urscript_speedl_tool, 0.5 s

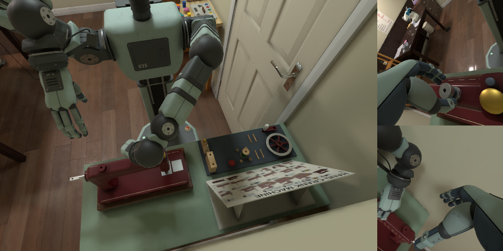R -249 371 261, 0 100 0, 24 0 -97, 81, tips 13 -10 103, 18 89 104, 3 90 105, -11 90 102. L -165 600 257, 1 100 1, 83 0 -56, 38, tips 12 -14 104, 19 -65 105, 5 -65 106, -8 -34 55. Base. Camera 849, 0 85 53, 100 0 0

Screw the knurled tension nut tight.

speedl(in_tool([0.000, 0.000, 0.000, 0.00, 0.00, 0.00]), a=5) # right
rq_move(0) # right
set_thumb([0.000, 0.000, 0.000]) # right
set_index([0.000, 0.000, 0.000]) # right
set_middle([0.000, 0.000, 0.000]) # right
set_ring([0.000, 0.000, 0.000]) # right
speedl(in_tool([0.003, 0.009, -0.007, 0.00, -0.04, -0.21]), a=5) # left
rq_move(149) # left
set_thumb([0.000, -0.008, 0.000]) # left
set_index([0.000, 0.005, 0.000]) # left
set_middle([0.000, 0.007, -0.002]) # left
set_ring([0.000, 0.000, 0.000]) # left
set_base([0.000, 0.000, 0.000])
